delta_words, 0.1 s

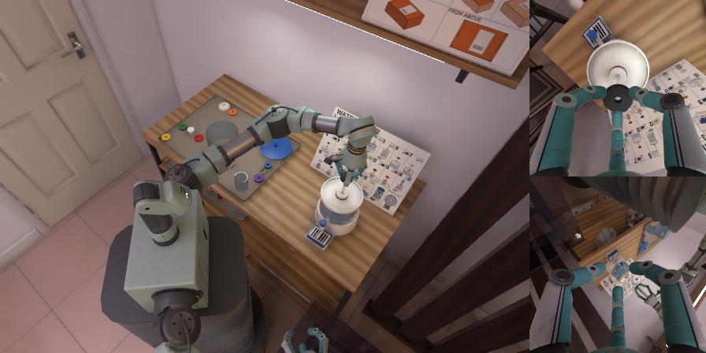R 83 969 181, -8 64 76, -6 -77 64, 40, tips 0 -28 147, 24 14 147, -24 14 147. L 276 980 709, 0 100 0, -71 0 71, 37, tips 0 27 147, 23 -13 146, -22 -14 146. Base. Camera 1268, -1 81 59, 100 2 0

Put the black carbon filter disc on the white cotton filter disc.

R right 0 open 1t500499501i500500500m499500500 L right 1 down 21 away 1 tipaway 0 close 15t500489496i487508495m513508494 B500500500
